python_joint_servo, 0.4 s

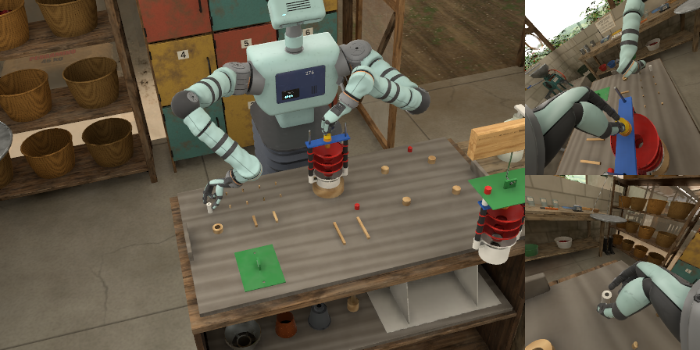R joints 99 67 -123 111 -136 117 4, 389 -421 53, 29 -51 -81, -87 -50 0, 18, tips 13 18 104, 13 61 105, 5 37 62. L joints 74 38 -33 110 118 -101 57, 407 -6 259, -22 -14 -97, -50 87 -2, 1, tips 13 -28 105, 14 -46 104, 5 -37 56. Torso joints 270. Base. Camera 1873 -493 1306, -78 14 -62, 24 97 -8
right.servo_j([1.733, 1.170, -2.145, 1.932, -2.368, 2.049, 0.063])
right.gripper.move(0.018)
right.move_thumb(0.013, 0.018, 0.104)
right.move_index(0.013, 0.061, 0.105)
right.move_middle(0.005, 0.037, 0.062)
left.servo_j([1.291, 0.656, -0.582, 1.925, 2.051, -1.770, 0.990])
left.gripper.move(0.001)
left.move_thumb(0.013, -0.028, 0.105)
left.move_index(0.014, -0.046, 0.104)
left.move_middle(0.005, -0.037, 0.056)
torso.move(0.270)
base.move(0.000, 0.000, 0.000)

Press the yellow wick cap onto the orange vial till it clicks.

right.servo_j([1.732, 1.169, -2.144, 1.929, -2.368, 2.048, 0.062])
right.gripper.move(0.010)
right.move_thumb(0.013, 0.026, 0.104)
right.move_index(0.013, 0.053, 0.105)
left.servo_j([1.289, 0.660, -0.590, 1.928, 2.056, -1.773, 0.993])
left.gripper.move(0.000)
left.move_thumb(0.013, -0.031, 0.103)
left.move_index(0.013, -0.049, 0.104)
left.move_middle(0.005, -0.037, 0.057)
